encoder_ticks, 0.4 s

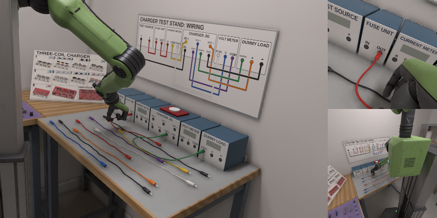R joints -39 50 108 -51 107, 294 -446 41, 19 14 -97, 45 -89 -4, 11, tips 17 29 106, 17 65 108, 6 43 75, -10 41 66. Torso joints 873. Base. Camera -970 -275 536, 91 -29 -31, -27 -96 11
1602,2622,3273,1468,3266,11,17,29,106,17,65,108,6,43,75,-10,41,66,873,0,0,2048

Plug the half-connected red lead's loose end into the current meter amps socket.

1669,2543,3204,1477,3164,11,17,29,106,17,65,108,6,43,75,-10,41,66,873,0,0,2048
